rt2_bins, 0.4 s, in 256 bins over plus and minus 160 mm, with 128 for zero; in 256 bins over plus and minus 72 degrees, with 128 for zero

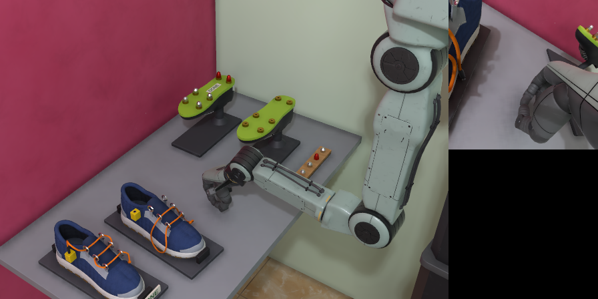R 544 4 816, 0 0 -100, 95 -32 0, 0, tips 22 47 128, 25 63 130, 8 53 80, -14 50 71. Base. Camera -249 897 1928, 52 -60 -61, -76 -65 -1

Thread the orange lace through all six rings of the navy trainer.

0 130 134 117 128 129 128 255 129 129 129 128 128 128 128 128 129 128 128 129 128 128 128
